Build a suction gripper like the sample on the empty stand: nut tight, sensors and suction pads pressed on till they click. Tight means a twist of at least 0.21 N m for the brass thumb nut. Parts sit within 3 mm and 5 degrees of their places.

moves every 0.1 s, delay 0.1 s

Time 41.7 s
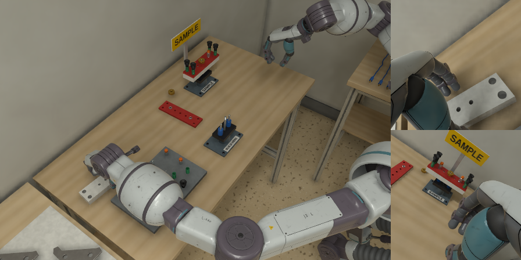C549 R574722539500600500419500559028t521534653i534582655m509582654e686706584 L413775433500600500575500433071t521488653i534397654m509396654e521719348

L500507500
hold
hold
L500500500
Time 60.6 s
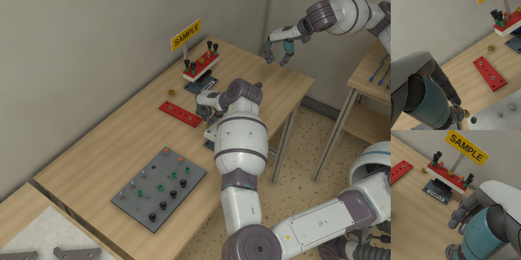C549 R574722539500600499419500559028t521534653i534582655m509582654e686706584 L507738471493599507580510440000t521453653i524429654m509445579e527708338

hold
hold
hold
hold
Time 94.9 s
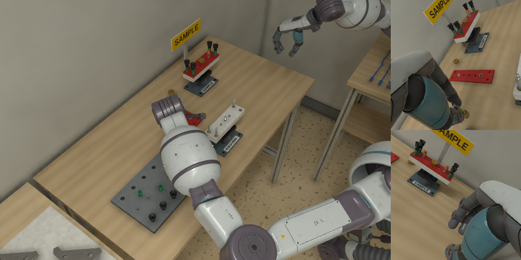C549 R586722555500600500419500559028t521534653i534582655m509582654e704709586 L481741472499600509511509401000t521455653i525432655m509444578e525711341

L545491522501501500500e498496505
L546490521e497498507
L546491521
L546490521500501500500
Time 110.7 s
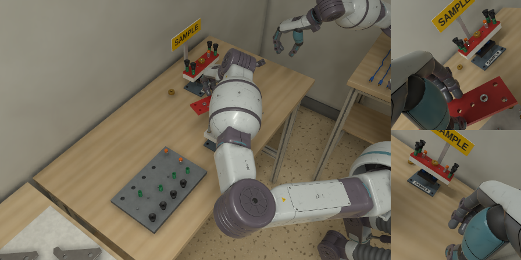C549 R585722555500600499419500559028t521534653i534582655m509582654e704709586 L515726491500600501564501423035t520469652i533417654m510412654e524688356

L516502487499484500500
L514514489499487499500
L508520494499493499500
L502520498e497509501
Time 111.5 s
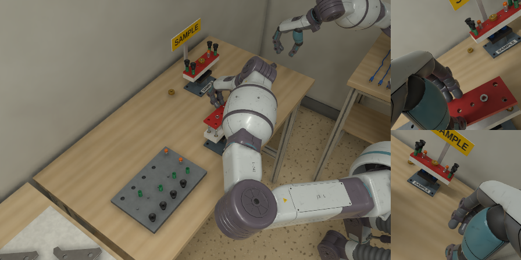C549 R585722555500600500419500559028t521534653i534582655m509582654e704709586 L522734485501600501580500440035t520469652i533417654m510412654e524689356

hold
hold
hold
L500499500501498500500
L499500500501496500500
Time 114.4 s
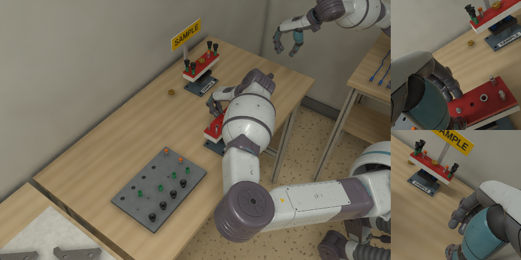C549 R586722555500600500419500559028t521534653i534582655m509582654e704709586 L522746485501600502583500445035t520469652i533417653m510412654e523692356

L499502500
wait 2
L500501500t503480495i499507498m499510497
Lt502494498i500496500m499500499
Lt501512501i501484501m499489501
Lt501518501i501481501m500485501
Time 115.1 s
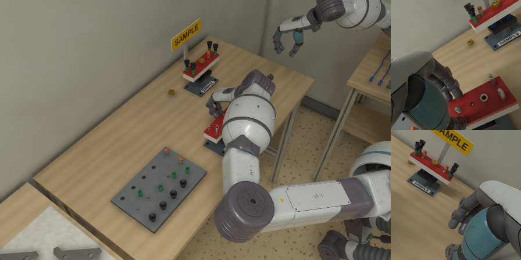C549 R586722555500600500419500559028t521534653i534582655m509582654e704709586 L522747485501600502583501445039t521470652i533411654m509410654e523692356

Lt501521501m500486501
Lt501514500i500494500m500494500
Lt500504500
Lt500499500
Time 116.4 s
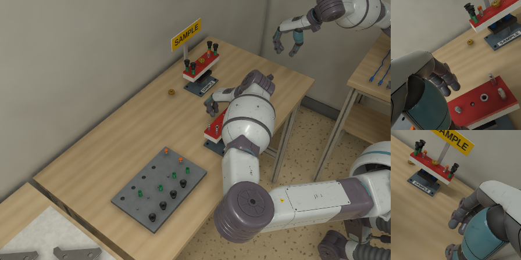C549 R585722555500600500419500559028t521534653i534582655m509582654e704709586 L522746485501600502583501444070t522488653i534397654m509397655e523692356

L499480500
L500484500
L500492500
hold
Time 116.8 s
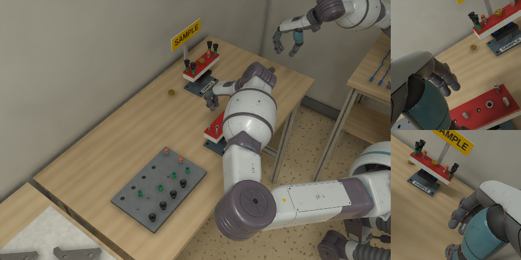C549 R586722555500600500419500559028t521534653i534582655m509582654e704709586 L522738485501600502583501444070t522488653i534397654m509397655e523690356

hold
hold
Lt500503501i499496501m499506498
Lt499511501i495487501m498522487
Lt500519500i493481500m498539467
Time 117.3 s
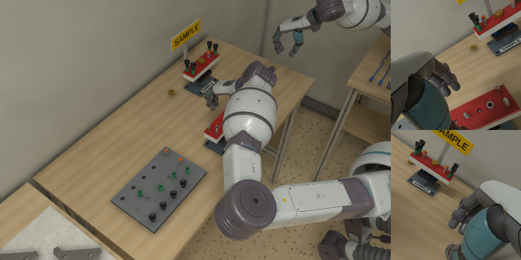C549 R586722555500600500419500559028t521534653i534582655m509582654e704709586 L522738485501600502583501444072t522490654i533394655m508401653e523690356

Lt500519499i491483499m500540453
Lt500515498i492487497m503524455
hold
Li498497499
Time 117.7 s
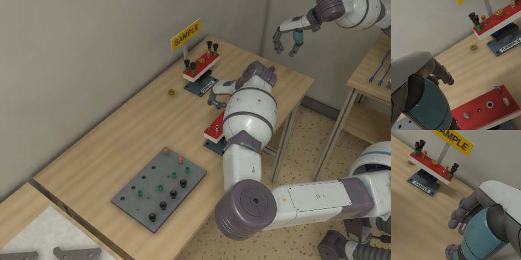C549 R586722555500600500419500559028t521534653i534582655m509582654e704709586 L522738485501600502583501445082t521512652i523374654m508445599e523690356

Lm500500497
L500499500t500499501i500503501
L500490500t500495501i500509501m500500499
L497482503500501500500t500492501i500510501
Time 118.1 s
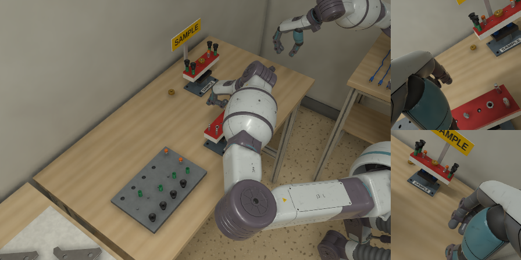C549 R586722555500600500419500559028t521534653i534582655m509582654e704709586 L522738485501600502583500444083t521513652i522374654m508446593e523689356

L487488516500504500500t500490501i500509500
L477501530500507500500t500489501i500508500e494498522
L471514538499509500500i500510500e491503528
L468520540500509500500i500510500e491506529
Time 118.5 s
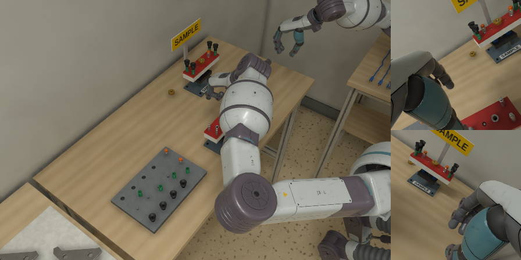C549 R586722555500600500419500559028t521534653i534582655m509582654e704709586 L515734494501600502579500439063t521500655i522388655m508446593e521687364

L468523540501509500500t500498498i500510500e492506530
L469523539501509501500t500495499i500510500e492508532
L470523539501509501500t500491500i500511500
L470523539501509501500t500490500i500511500
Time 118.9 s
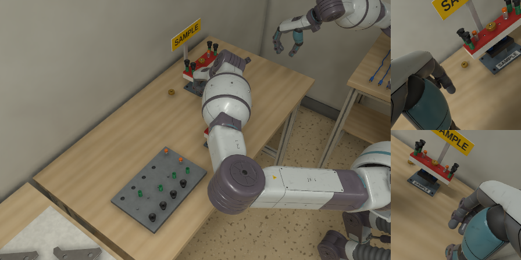C549 R586722555500600500419500559028t521534653i534582655m509582654e704709586 L501744510501600500570499428051t521495653i522401655m508446593e518690379

L469523539501510501500t500489500i500505500
L469523540501510500500t500490500i500505500e495514536
L469523540501509500500t500490500e495519539
L470524539501509501500t500495500i500501500
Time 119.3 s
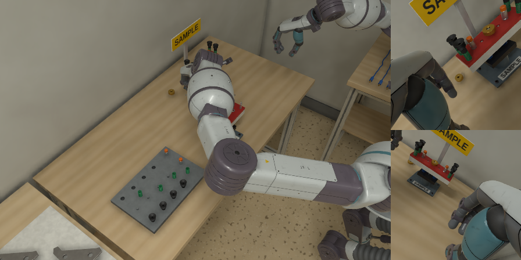C549 R586722555500600500419500559028t521534653i534582655m509582654e704709586 L488754527502600500559499419034t521482653i522409655m508446593e516695395

L470523539501509501500t500494499i501509499m500500499
L470523539501509501500t500500499i500501500m500499500
L470523539502509501500t500498500m500500501
L472524536502508501500t500496500i500501500m500500501
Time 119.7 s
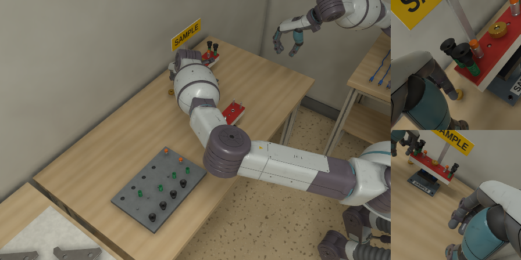C549 R586722555500600500419500559028t521534653i534582655m509582654e704709586 L474763544501600500547499412027t521477653i522413655m508446592e517703415

L480521526501506501500t501487499i502512498m500500497
L488518516501504501500t500499500i500498500m500500499
L494510507t500502501m500500501
Lm500500502
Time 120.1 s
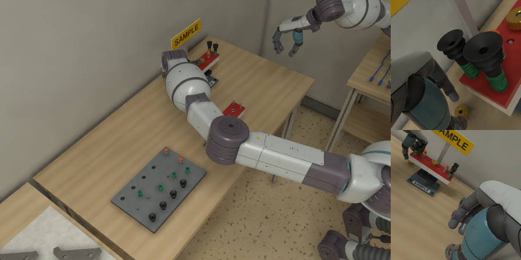C549 R585722555500600500419500559028t521534653i534582655m509582654e704709586 L466771554501600500540500408019t522470653i523416654m509446592e518709426

hold
hold
hold
L499508500
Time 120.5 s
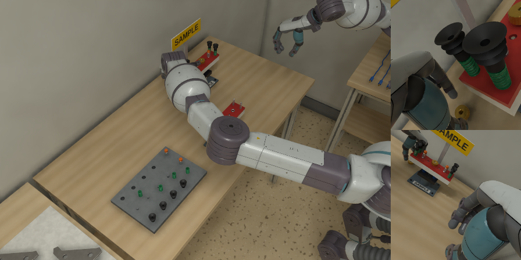C549 R586722555500600500419500559028t521534653i534582655m509582654e704709586 L466771554500600501540501408025t521474654i522411655m509446593e518709425

L497515499499500500500e500509501
L498516499e499512502
L499512500e500508499
L500506500
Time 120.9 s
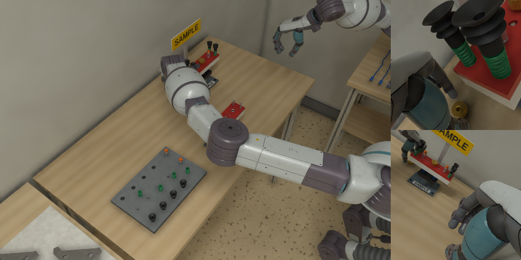C549 R586722555500600500419500559028t521534653i534582655m509582654e704709586 L465777553500600500540500408025t521474654i522411655m509446593e518713426

hold
hold
hold
Lt500495499i500501500
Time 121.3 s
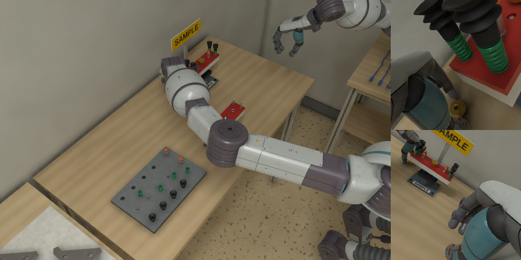C549 R586722555500600500419500559028t521534653i534582655m509582654e704709586 L465777553500600500540500408025t521474654i522411655m509446593e518713426

Lt500492499i500504500
Lt500493500i500504500
Li500505500
Lt500497500i501505500
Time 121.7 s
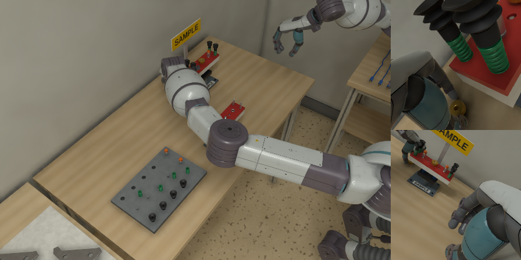C549 R586722555500600500419500559028t521534653i534582655m509582654e704709586 L465777553500600500540500408017t522467653i522413655m509446593e518713426

Lt500496500i501505500
Lt500496500i501506500
Lt500496500i501506500
Lt500499499i500502499
Lt501488497i502512497m500500498
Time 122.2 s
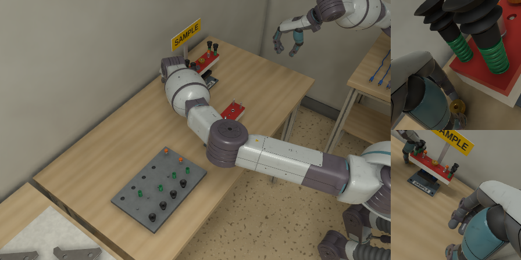C549 R586722555500600500419500559028t521534653i534582655m509582654e704709586 L465777553500600501540501408012t522464654i523417655m509446593e518713426

Lt502477492i503523492m500501496
Lt503469489i505531489
Lt503471489m500500496
Lm500500496
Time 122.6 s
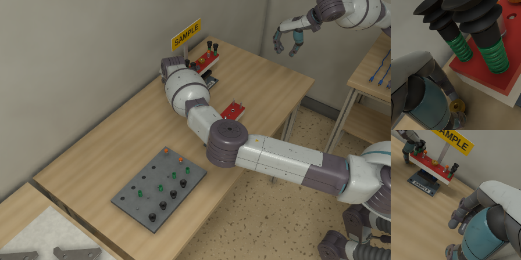C549 R586722555500600500419500559028t521534653i534582655m509582654e704709586 L465777553500600500540500408009t522461653i523418654m509446589e518713426

Lm500500496
Lm500500496
hold
L500501500t502472490m500500496
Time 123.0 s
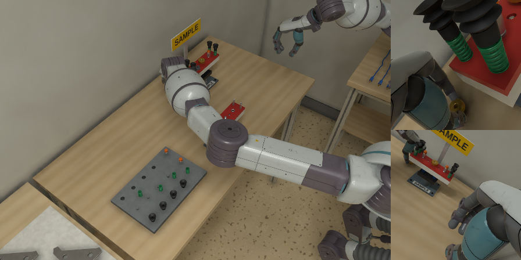C549 R586722555500600500419500559028t521534653i534582655m509582654e704709586 L465777553500600500540500408009t522461653i523418654m509446584e518713426

L500495500
L500487500m500500497
L500475499m500499498
L503467496
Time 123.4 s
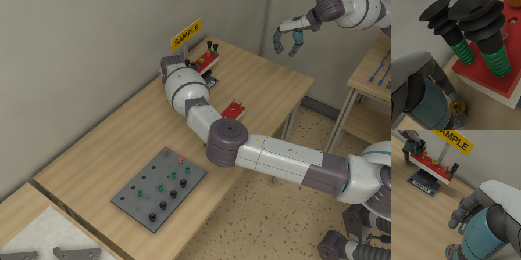C549 R585722555500600500419500559028t521534653i534582655m509582654e704709586 L465774553500600500540500408009t522461653i523418654m509446580e518711425

L512465485500498500500
L521468473500496500500
L526475464500495500500e494479453
L530481461500494500500e495484452
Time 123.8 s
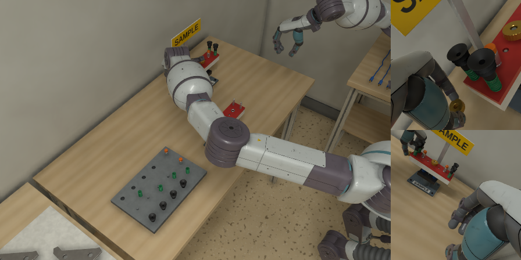C549 R586722555500600499419500559028t521534653i534582655m509582654e704709586 L472760546500600501544501410009t522461653i523418654m509445580e516701411

L531486460499494499500
L531485461500494499500
L532486460499495499500
L532485460499495499500e503491457
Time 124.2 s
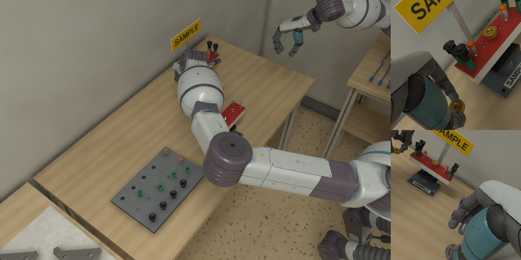C549 R586722555500600499419500559028t521534653i534582655m509582654e704709586 L486754529500600501551501414009t522461653i523418654m509445579e516695391

L532485460499494499500e503496460
L531486460499494499500
L531485461499494499500
L532485460499494499500
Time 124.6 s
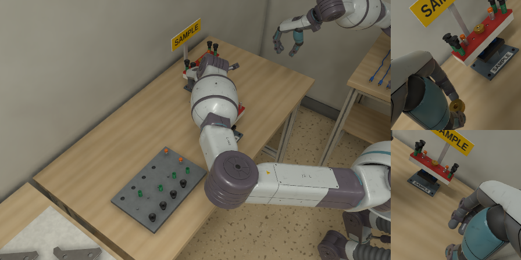C549 R585722555500600499419500559028t521534653i534582655m509582654e704709586 L500747512500600501558501419009t522461653i523418654m509445579e518692374

L532485460499495499500e508498464
L532486461499495499500e508501466
L531487462499495499500e508502469
L529488464499495499500e508502472
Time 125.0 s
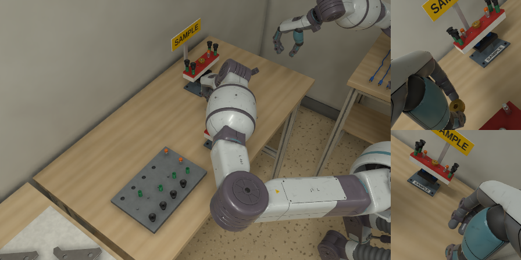C549 R586722555500600499419500559028t521534653i534582655m509582654e704709586 L514741495500600502565501424009t522461653i523418654m509445579e522693358

L521497473499496499500
L512505485499497499500
L505506494
hold
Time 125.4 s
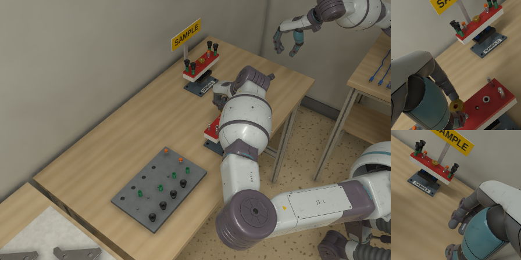C549 R586722555500600500419500559028t521534653i534582655m509582654e704709586 L522741485500600502569501427009t522461653i523418654m509445579e524694352

hold
hold
L501500499
L502501498
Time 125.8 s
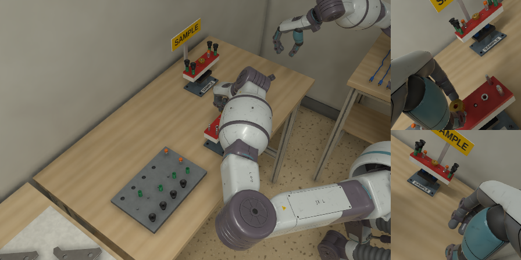C549 R586722555500600500419500559028t521534653i534582655m509582654e704709586 L522741485501600501569500427009t522461653i523418654m509445579e523694352

L502502497501500501500
hold
L501501499501500500500
L501502500
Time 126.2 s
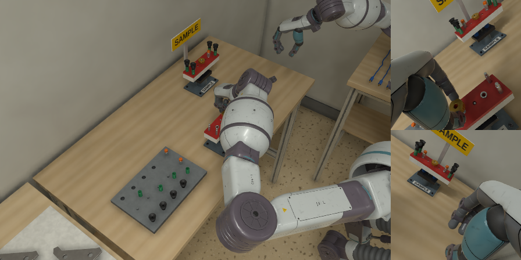C549 R586722555500600500419500559028t521534653i534582655m509582654e704709586 L523741484500600502569501427009t522461653i523418654m509445579e524695351

L500505500
L499506500
L500506500
L500505500
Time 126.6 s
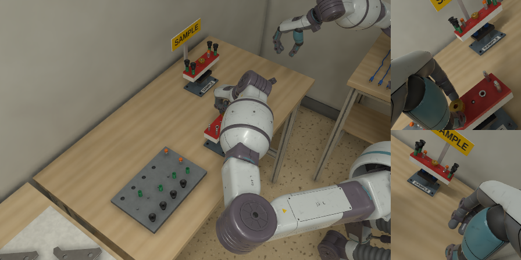C549 R586722555500600500419500559028t521534653i534582655m509582654e704709586 L523744484500600502569501427009t522461653i523418654m509445579e524695350

L500505500
hold
hold
L500500500
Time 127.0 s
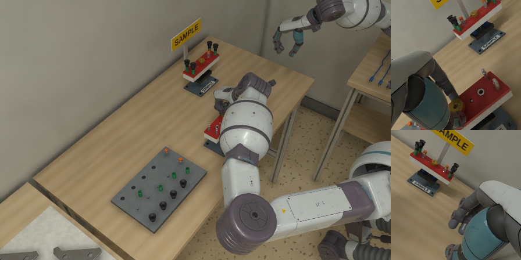C549 R586722555500600500419500559028t521534653i534582655m509582654e704709586 L523745484500600502569501427009t522461653i523418654m509445579e524696350

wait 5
Lt502484495i503517495
Lt500499500i500502500
Lt500501500i500499500
hold
Lt500500499
Lt500501500i500500499
Lt500504500i499496500
Lt500509500i499494500m500501506
Lt500507500m500501509
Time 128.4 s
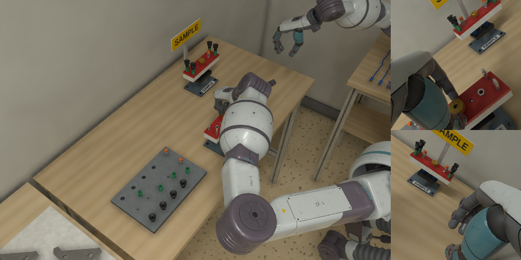C549 R586722555500600500419500559028t521534653i534582655m509582654e704709586 L523745484500600502569501427016t522465653i522413654m509445580e524696350

Li500499500m500501509
Li500502500m500500507
Li500503500m500500503
Lm500499503
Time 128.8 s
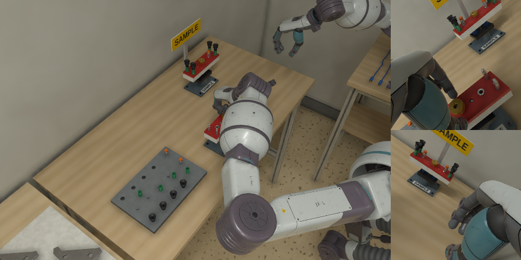C549 R586722555500600500419500559028t521534653i534582655m509582654e704709586 L523745484500600502569501427022t522471653i522411655m509446591e524696350

Li500501500
L499501500
L498502501499500500500
L498503502
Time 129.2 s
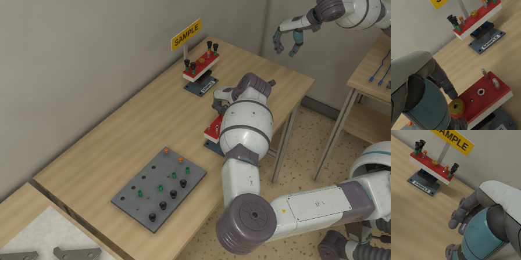C549 R586722555500600500419500559028t521534653i534582655m509582654e704709586 L522745484500600502569501427022t521471653i522412655m509446593e523695351

hold
L499500500
hold
hold
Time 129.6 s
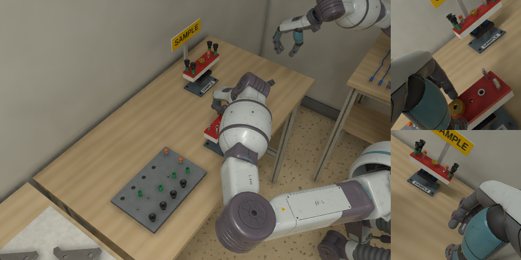C549 R586722555500600500419500559028t521534653i534582655m509582654e704709586 L522746485500600501569501427022t521471653i522412655m509446593e523695351

Lt500498500i500503500
Lt500496500i501504500
Li501504500
Lt500497500i501504500
Lt500497500i500504500
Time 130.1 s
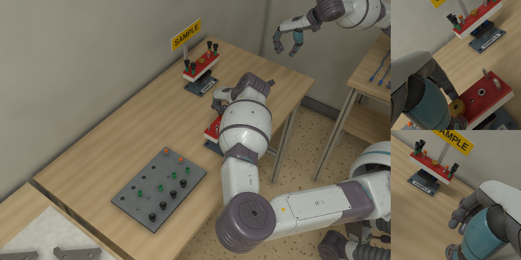C549 R586722555500600500419500559028t521534653i534582655m509582654e704709586 L522746485500600501569501427017t522468653i523416655m509446593e523695351

Li500504500
Lt500497500i500501500
Lt499500500i500501500
Lt500496499i500505499m500500498
Lt500493499i501509498m500501496
Lt501492498i502510497
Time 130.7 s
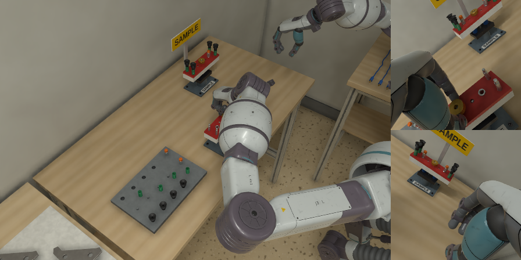C549 R586722555500600500419500559028t521534653i534582655m509582654e704709586 L522746485500600501569501427013t522466653i523419655m509446591e523695351

Lt501491498i502510497m500500496
Li501510498m500500496
Lt501491498m500500496
Lm500500496
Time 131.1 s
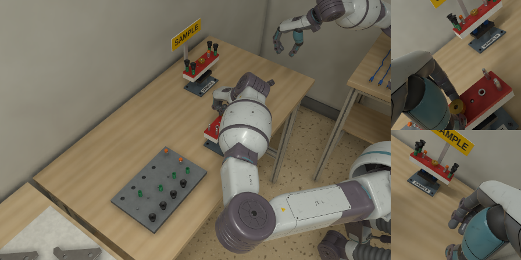C549 R586722555500600500419500559028t521534653i534582655m509582654e704709586 L522746485500600501569501427012t522465653i523420655m509446586e523695351

hold
Lm500500496
hold
Lm500499497
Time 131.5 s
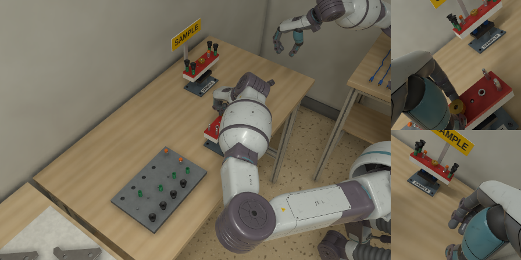C549 R586722555500600500419500559028t521534653i534582655m509582654e704709586 L522746485500600501569501427012t522465653i523420655m509446582e523695351

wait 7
Lt501494499i501506499m500500501
Lt500504500i500496500m500500503
Lt500505500i500495500m500500504
hold
